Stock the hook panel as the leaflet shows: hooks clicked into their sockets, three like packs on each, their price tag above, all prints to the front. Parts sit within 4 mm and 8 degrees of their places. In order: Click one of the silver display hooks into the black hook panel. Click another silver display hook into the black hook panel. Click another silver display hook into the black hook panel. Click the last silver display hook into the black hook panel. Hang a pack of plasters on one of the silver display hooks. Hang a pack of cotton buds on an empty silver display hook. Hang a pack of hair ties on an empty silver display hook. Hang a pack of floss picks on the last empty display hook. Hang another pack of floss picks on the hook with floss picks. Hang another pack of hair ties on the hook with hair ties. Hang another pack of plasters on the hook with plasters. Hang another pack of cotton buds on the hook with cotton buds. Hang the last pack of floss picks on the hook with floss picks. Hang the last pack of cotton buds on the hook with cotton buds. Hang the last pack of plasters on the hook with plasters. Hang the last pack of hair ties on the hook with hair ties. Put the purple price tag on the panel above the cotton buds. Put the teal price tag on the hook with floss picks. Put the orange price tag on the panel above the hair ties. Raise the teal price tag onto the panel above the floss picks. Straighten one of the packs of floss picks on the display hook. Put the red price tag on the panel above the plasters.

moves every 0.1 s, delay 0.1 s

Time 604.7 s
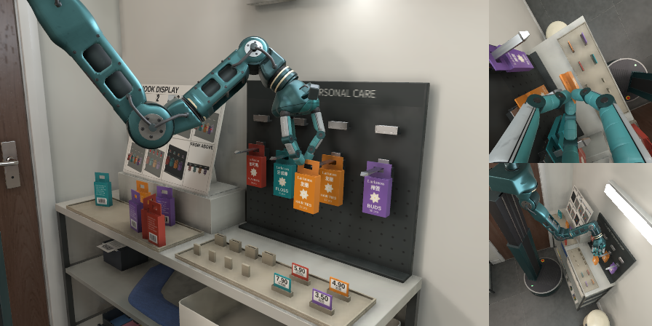C512 R533543461516596478404519518001t500493651i509505652m492505651e454525458

R500500500t501506496i489490492m504499498
R501500501t501506496i489490492m504500498
R502500503499499500500t501507497i489490493m504500499
R505501506499498499500t501507497i489490493m504500499
R510501512499498499500t501507497i489490493m504500499
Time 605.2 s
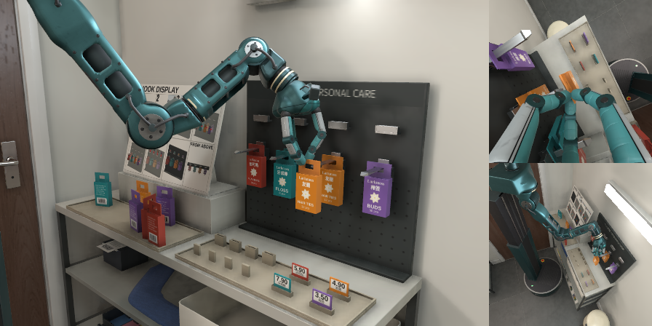C512 R534543462517596479403520516002t500493651i509505652m492505651e454525458

R514501516499499499500t501506496i489490492m504500498
R517500519500499498500t501506496i489490492m504500498
R517501519502499498500t501506496i489490492m504500498
R515500516503500498500t501507497i489490492m504500498
R510500512502500498500t501506497i489490492m504500498
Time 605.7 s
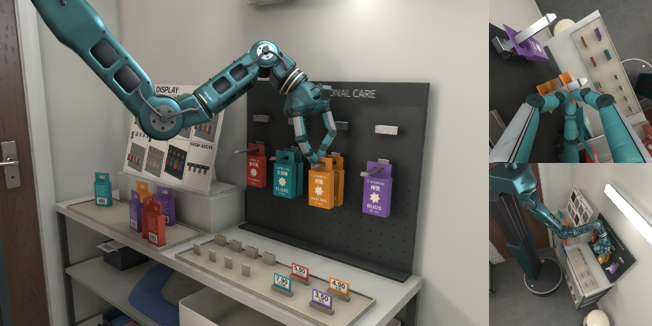C512 R542544471519596480404522515001t500493651i509505652m492505651e458522462

R505500506t501507497i489489492m504500499
R501500502501500499500t501507497i489489492m504500499
Rt501507497i489489492m504500499
Rt501506496i489489492m504500498
Rt501506496i489489492m504500498
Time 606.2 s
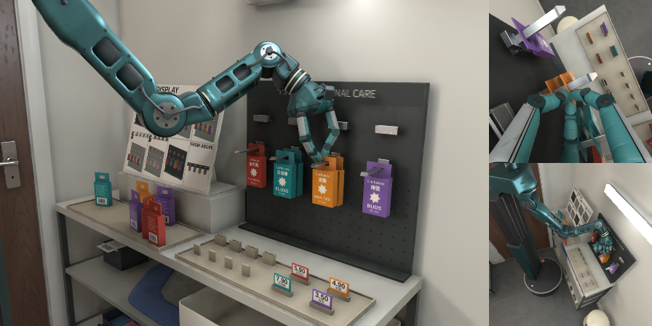C512 R544544473521596481404524515001t500493652i509505652m492505651e459520464

Rt501506496i489489492m504501498
Rt501506497i489489492m504501499
Rt501506497i489489492m504501499
R501500501t501505498i492492494m503501499
Rt500502499i497497498m501500499
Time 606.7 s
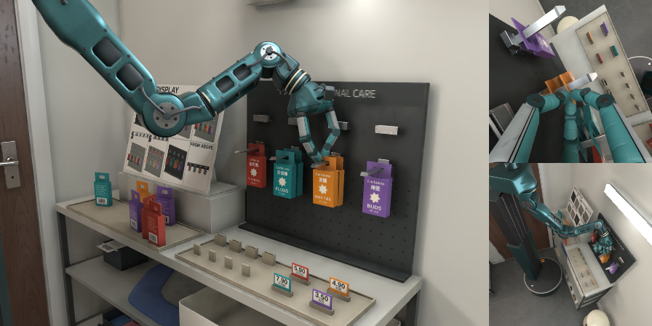C512 R544544473521596481404524515002t500493651i509505652m492505651e459520464

Rt500499500i501500500m499500500
Rm499501500
Rt500498500i501501500m498501500
Rt500497500i501501500m497502500
Rt500493500i504502499m495503500
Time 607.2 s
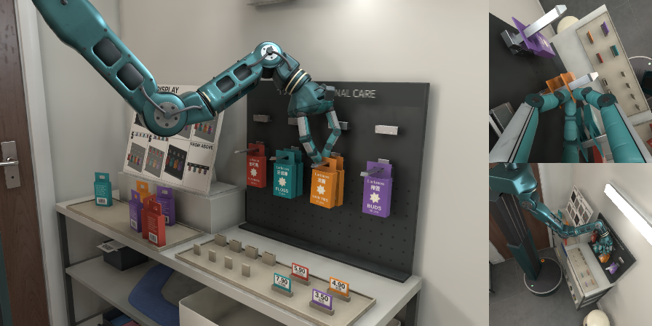C512 R544544474521596481404524515006t500491651i511507653m490506651e459520464

Rt500493501m495503501
Ri503502500m497502501
hold
hold
Rt500499500
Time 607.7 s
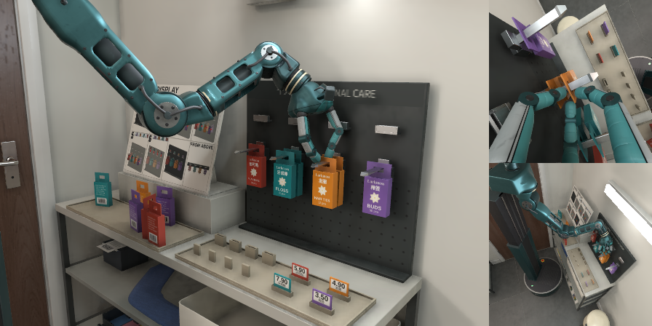C512 R544544474521596481404524515017t500483652i515509652m485508652e459520464

R500499500
R500496500
R499493499
R497490499502503499500
R494489498504507498500t500497500i503502500m497502500
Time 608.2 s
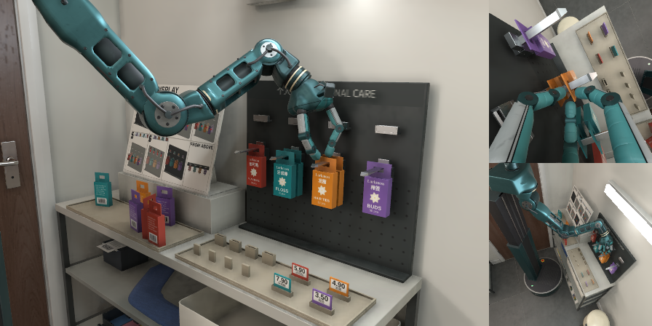C512 R544542473521596481404524516018t500483652i515509652m485508652e460520464

R490490496508513496500
R485492495513519493500i502501500
R481493498520523491500
R479493503524525490500
R479494509528526490500
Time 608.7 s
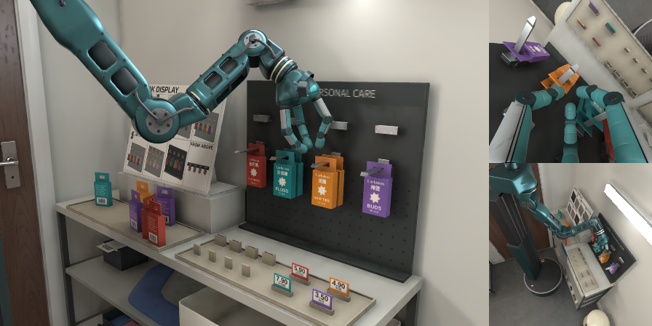C512 R536537473529596498418526551024t500480652i517510652m482510652e456523462

R480495515530524491500
R481495519532522492500
R482495522533521493500
R482494524534520494500
R482492525536519496500
